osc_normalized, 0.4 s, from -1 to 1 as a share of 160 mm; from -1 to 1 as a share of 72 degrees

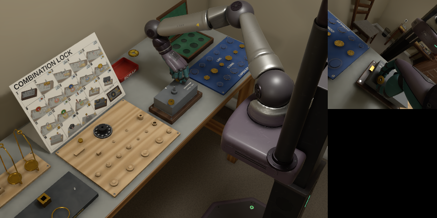R 514 -142 84, 1 1 -100, -100 -4 -1, 27, tips 14 26 124, 23 68 125, 6 68 126, -10 41 66, -21 39 59. Base. Camera -231 985 1272, 41 -57 -71, -81 -59 0

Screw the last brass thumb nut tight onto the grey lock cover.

[0.000, 0.003, 0.000, -0.005, 0.001, 0.607, 0.45, 0.000, 0.000, 0.000, 0.000, 0.000, 0.000, 0.000, 0.000, 0.000, 0.000, 0.000, 0.000, 0.000, 0.000, 0.000, 0.000, 0.000, 0.000]
